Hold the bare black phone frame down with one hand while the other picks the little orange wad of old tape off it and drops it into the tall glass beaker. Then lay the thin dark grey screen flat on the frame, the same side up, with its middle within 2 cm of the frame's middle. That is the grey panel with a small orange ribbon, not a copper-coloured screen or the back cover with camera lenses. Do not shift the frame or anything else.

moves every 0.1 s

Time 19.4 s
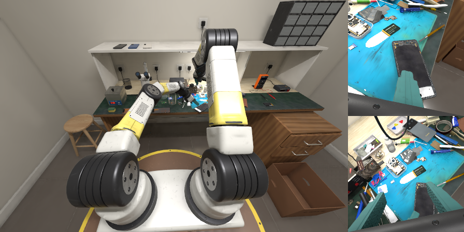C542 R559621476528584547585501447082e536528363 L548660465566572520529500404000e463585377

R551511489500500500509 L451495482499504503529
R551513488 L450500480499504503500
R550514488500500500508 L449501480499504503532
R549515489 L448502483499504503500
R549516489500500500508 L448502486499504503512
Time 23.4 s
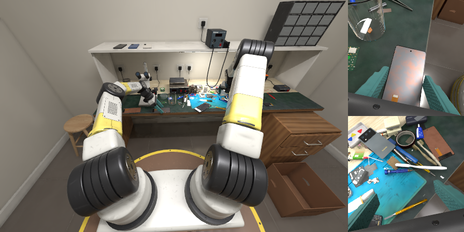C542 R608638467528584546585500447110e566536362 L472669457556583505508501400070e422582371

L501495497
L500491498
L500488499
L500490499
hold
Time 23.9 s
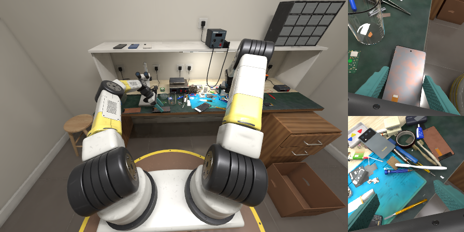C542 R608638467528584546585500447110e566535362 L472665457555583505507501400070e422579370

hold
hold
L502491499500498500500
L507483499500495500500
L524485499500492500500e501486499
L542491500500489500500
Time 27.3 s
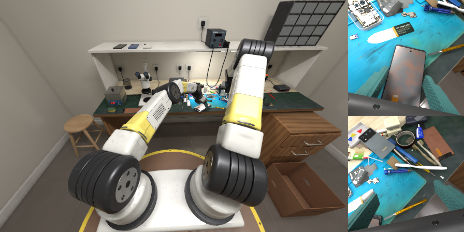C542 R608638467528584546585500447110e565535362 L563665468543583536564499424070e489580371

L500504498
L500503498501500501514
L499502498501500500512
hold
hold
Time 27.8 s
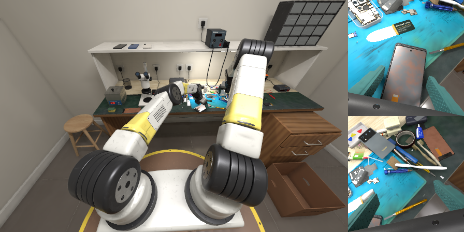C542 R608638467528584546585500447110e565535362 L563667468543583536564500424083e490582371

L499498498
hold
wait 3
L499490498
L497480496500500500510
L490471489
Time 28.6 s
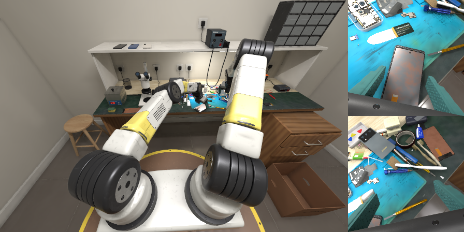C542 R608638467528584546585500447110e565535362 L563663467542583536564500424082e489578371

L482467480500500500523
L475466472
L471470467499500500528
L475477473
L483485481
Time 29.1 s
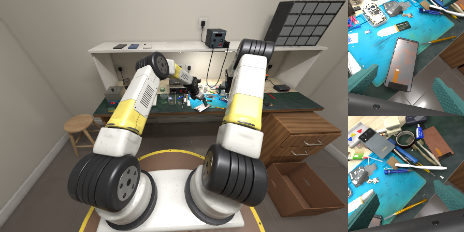C542 R608638467528584546585500447110e565536362 L551647454542583537565501424110e475547368

L491493489
hold
hold
L499499499
hold
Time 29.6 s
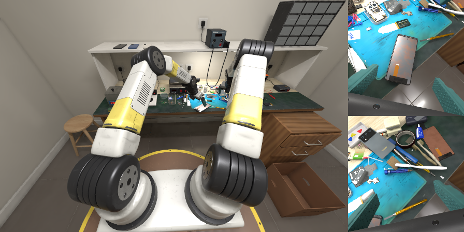C542 R608638467528584546585500447110e565536362 L549645452542583536565500424110e473543367

hold
L500499499
L501499500
hold
hold
hold
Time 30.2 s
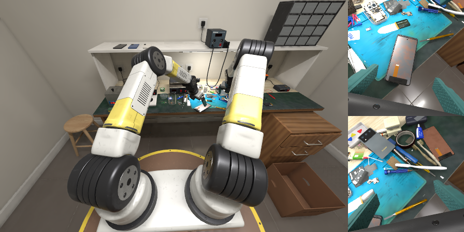C542 R608638467528584546585500447110e565536362 L549645452542583536565500424110e473544367

hold
hold
hold
hold
hold
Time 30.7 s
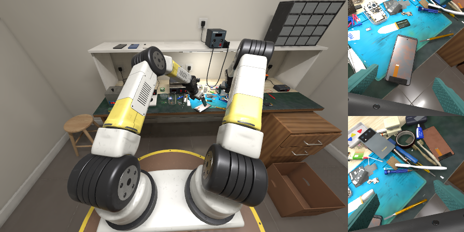C542 R608638467528584546585500447110e565536362 L549645452542583536565500424110e473544367

done
